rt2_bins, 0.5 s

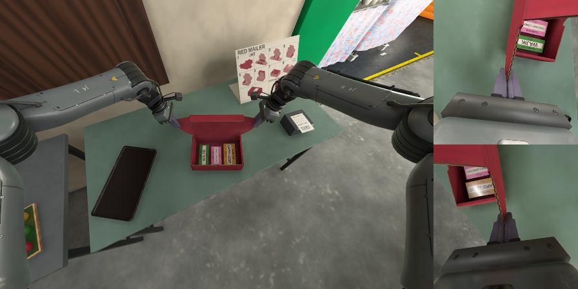R 629 -179 177, -1 32 -95, 100 1 0, 6. L 625 179 176, 0 -32 -95, -100 -1 0, 6. Base. Head 0 62. Camera 224 0 732, 47 0 -88, 0 -100 0

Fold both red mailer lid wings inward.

0 120 129 128 127 128 98 255 113 125 128 127 128 186 255 128 128 128 128 128
